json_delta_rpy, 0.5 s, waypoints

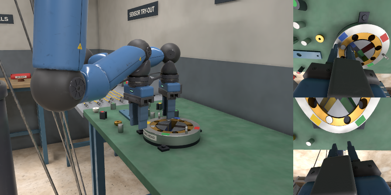R 289 -90 935, 0 0 -100, 10 -100 0, 34. L 456 -31 923, 0 0 -100, -27 -96 0, 29. Base. Camera -86 -719 1188, 53 82 -23, 84 -54 0

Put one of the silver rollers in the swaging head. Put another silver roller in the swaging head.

{"right": {"position": {"x": -3.5, "y": 49.9, "z": 0.0}}, "left": {"position": {"x": 68.0, "y": 87.0, "z": 0.0}, "rotation": {"roll": -0.2, "pitch": 0.3, "yaw": -37.6}, "grip": 0.36}, "base": {"forward": -0.1, "left": 0.1, "turn_left": 0.0}}
